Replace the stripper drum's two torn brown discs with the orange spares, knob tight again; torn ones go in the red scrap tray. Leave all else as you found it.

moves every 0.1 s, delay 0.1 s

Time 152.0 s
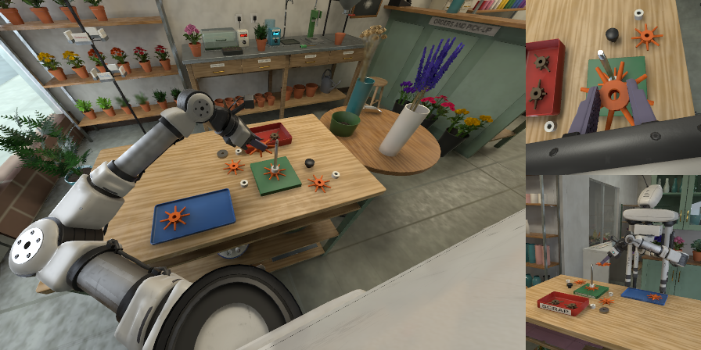C548 R500586371560571537552500415034e410573287

R527490521501489500500
R516501514500492500500
R508510507
R503509503500498499500
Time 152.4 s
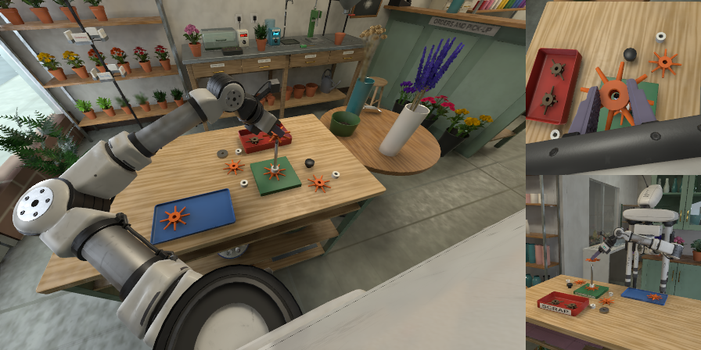C548 R510583378554571545564500423034e414566294

R500504501
hold
hold
R500506500
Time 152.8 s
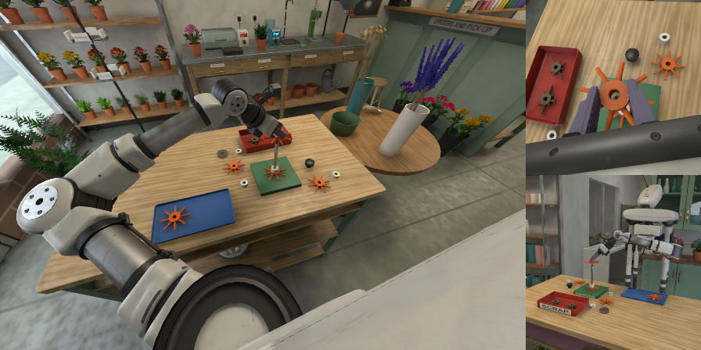C548 R510585379554571546565500424034e414567294

R500512499
R500515499
R500517500
R500525500
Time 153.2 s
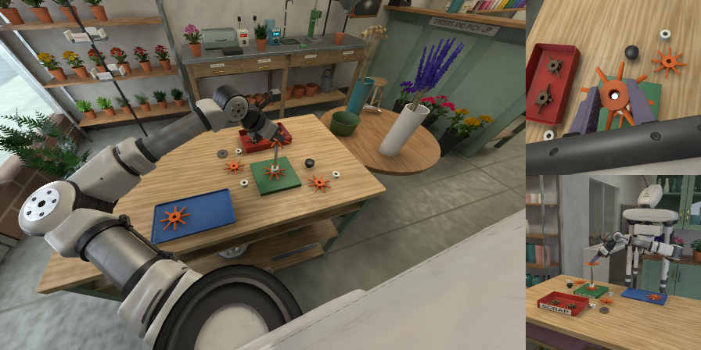C548 R510590379554571546565500424034e413569294

R499534500
R500540500
R500543500
R500543500
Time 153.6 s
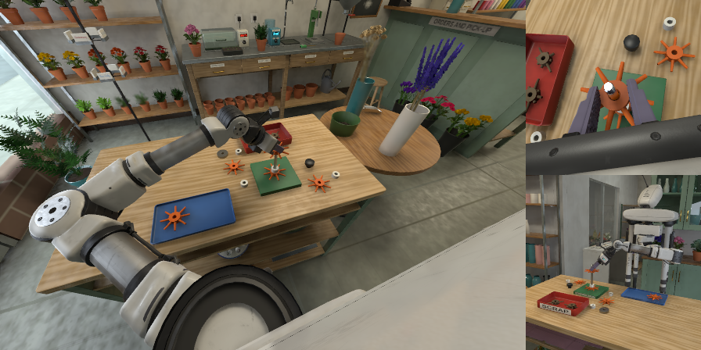C548 R510605379554571546565500424034e412577293

R500540499
R500532499
R500521500
R500510500
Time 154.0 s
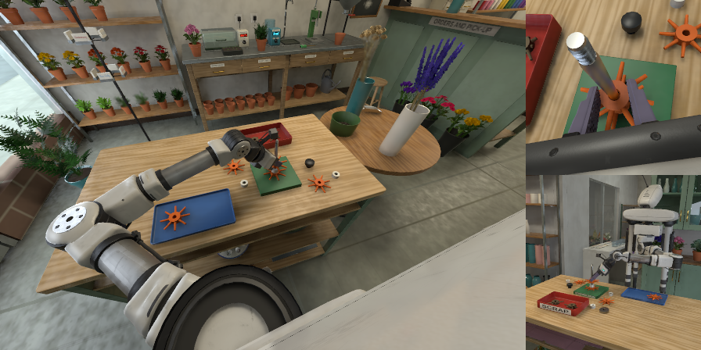C548 R510620379554571546565500424034e412584291

hold
hold
hold
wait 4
R500499499500500500521
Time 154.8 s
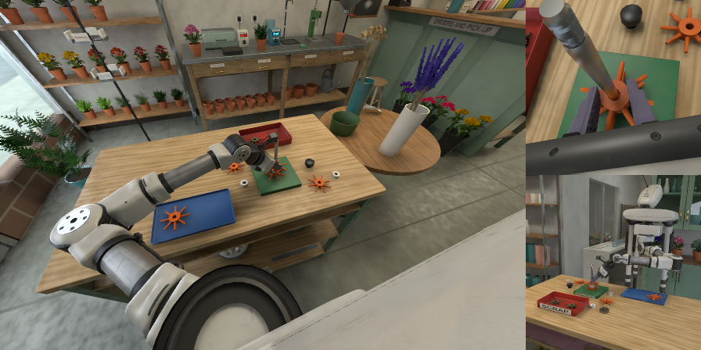C548 R510621379554571546565500424034e412585291

hold
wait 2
R500500500
hold
R500494500
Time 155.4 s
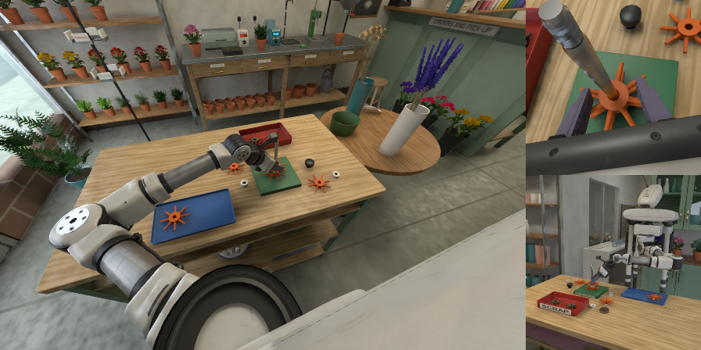C548 R510621379554571546565500424055e412585292

R500482500
R500468500
R500456500
R500449500
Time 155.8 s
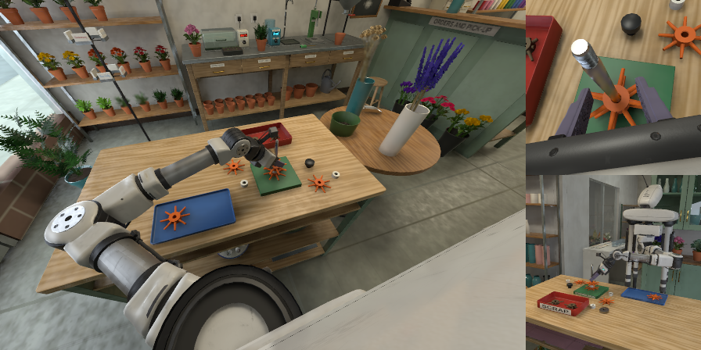C548 R510612379554571546565500424055e412578292

R500446500
R500449501
R499456502
R495469505500500500493
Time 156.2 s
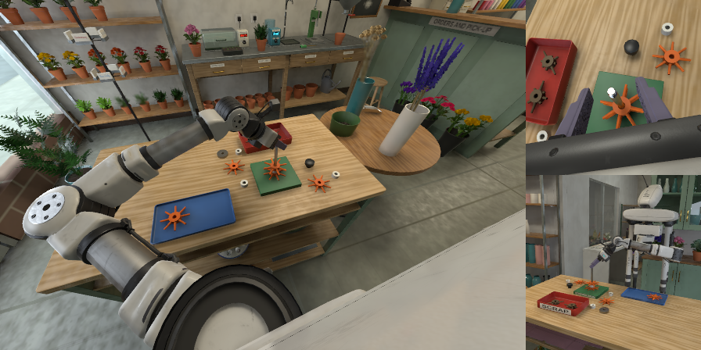C548 R510590379554571546565500424055e413568294

R487485512
R478499520
R469508528
R463512533
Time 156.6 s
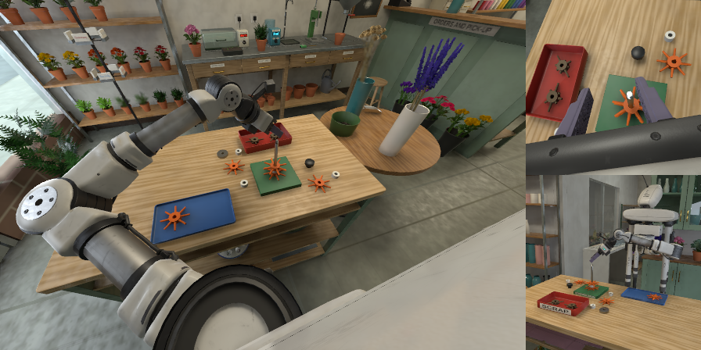C548 R503585385554571545565500424048e413569294

R461514535
R462515535
R463516534
R464521532
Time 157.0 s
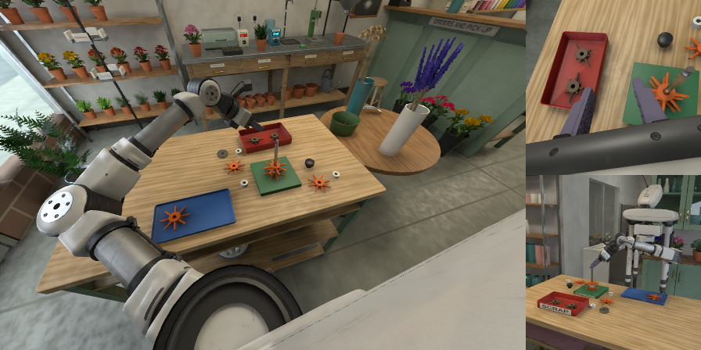C548 R487591399554571545565499424048e415575297

R467526530
R472532526
R477537521
R482541516
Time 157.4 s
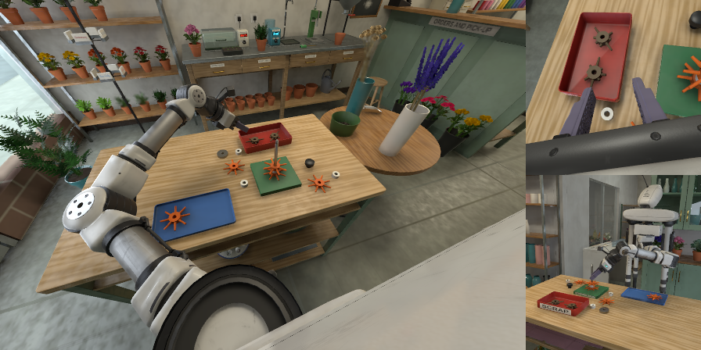C548 R474603410554571545565499424048e417583300

R487544511
R493541507501500500500
R496534503
R499522501
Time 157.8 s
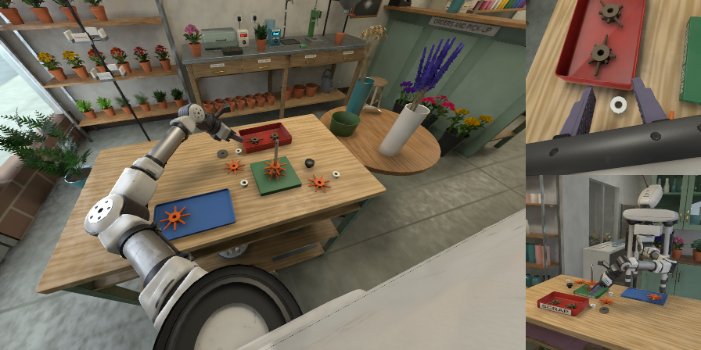C548 R469620415554571546565500424048e419592301

R499510500
hold
hold
hold
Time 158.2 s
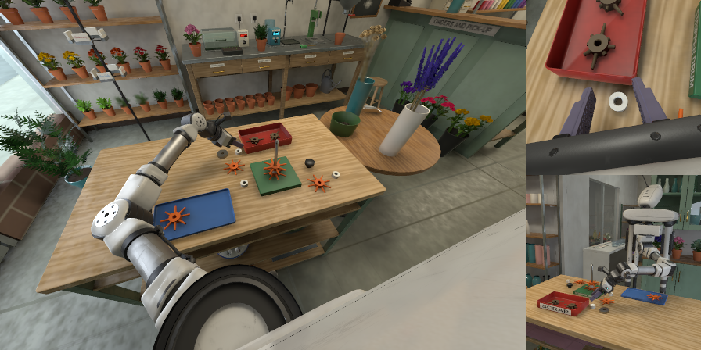C548 R468624415554571546565500424048e419593300

R500512501
R500525501
R500529500
R500523500
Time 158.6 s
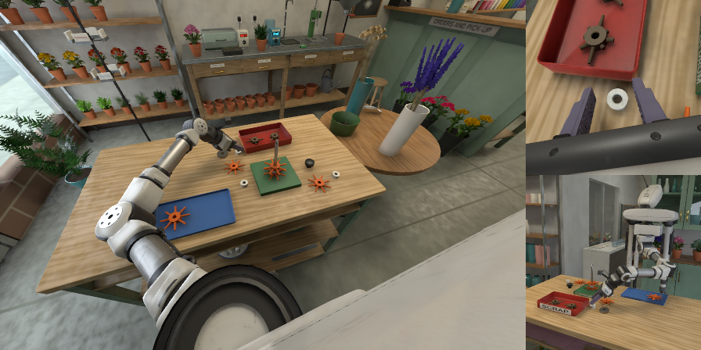C548 R468632415554571546565500424048e419597300

R500513500
R500505500
hold
R500500500500500500460
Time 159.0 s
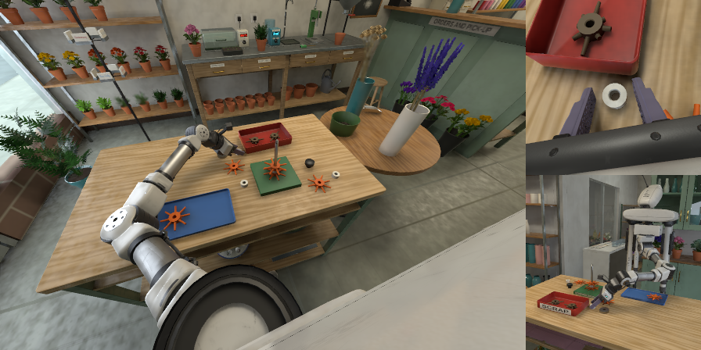C548 R468636415554571546565500424048e420599300

R500500500500500500460
R500500500500500500460
hold
R500499500500500500460
R500499500500500500469
